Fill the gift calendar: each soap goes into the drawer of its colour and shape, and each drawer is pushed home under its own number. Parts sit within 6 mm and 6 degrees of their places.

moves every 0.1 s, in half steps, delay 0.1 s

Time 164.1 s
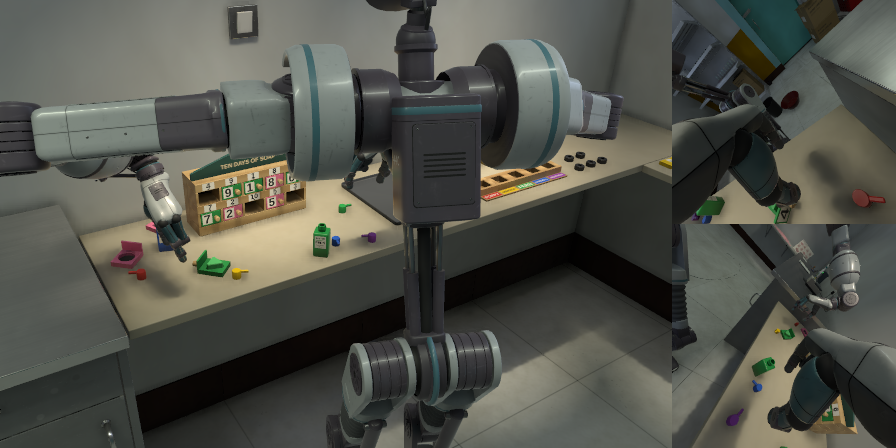C529 R528672621489597521409499458045t521513653i521602655m509554593e668628623 L411697571515598509447500585044t522486653i521398655m509445593e371598494

R639470557493536496500 L524524544501572496500
R646468544493536496500 L525530546501568496500
R650466533493534496500 L526534550500564498500
R651468521490534498500 L526536544500550498500e507502604
R649468510490534498500 L521530537500528498500e509500577
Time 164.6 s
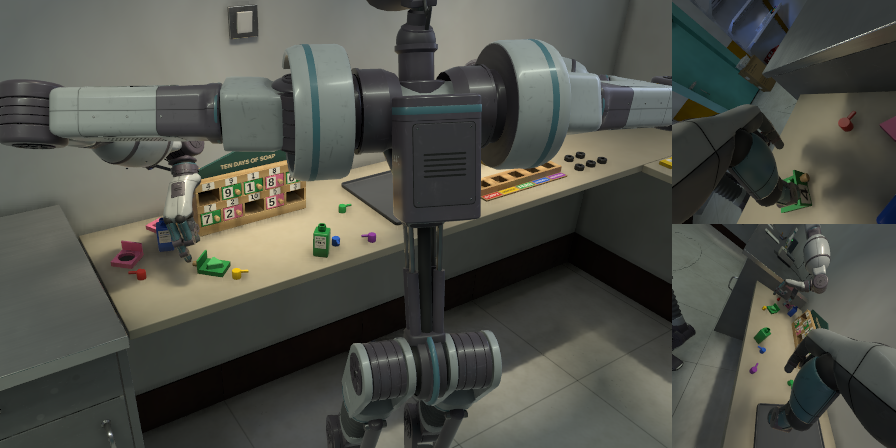C529 R565664634498599517401500488045t521513653i521602655m509554593e697610593 L418703583522598498508501600044t522486653i521398655m509445593e369599524

R644468497492534498500 L514518523502512500500e506502542
R635468487492534500500
R627468479492534500500
R619468477492534500500e516434360
R614468481492534500500
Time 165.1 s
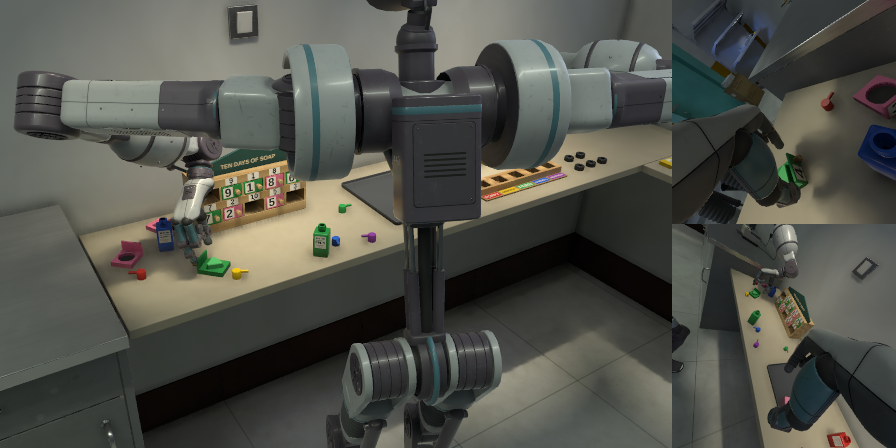C529 R602655633501600509402499519045t521513653i521602655m509554593e712588553 L421708588522597495522500598044t522486653i521398655m509445593e371600535

R611468488492534500500
R611468494492530500500
R612470501491526502500e493476417
R613470509494520501500
R610472512496512499500
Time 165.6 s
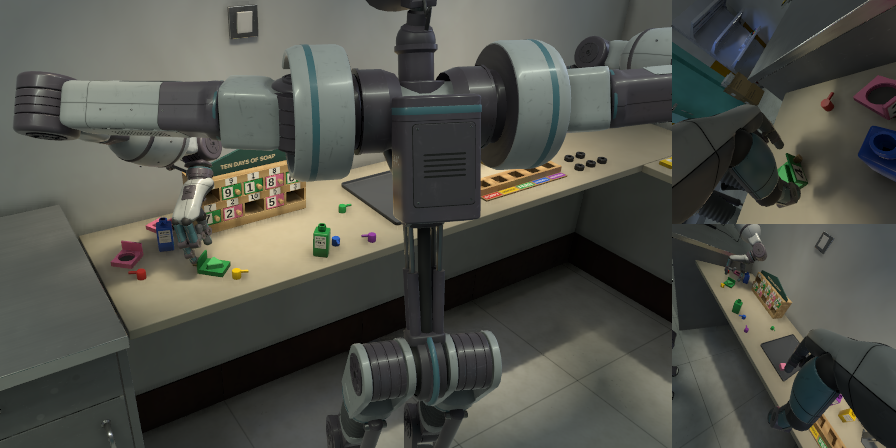C529 R634646630500600501412499548045t521513653i521602655m509554593e711576521 L421708588522597495522500598044t522486653i521398655m509445593e371599535

R591478513498506500500
R563484511
R533492507
hold
hold
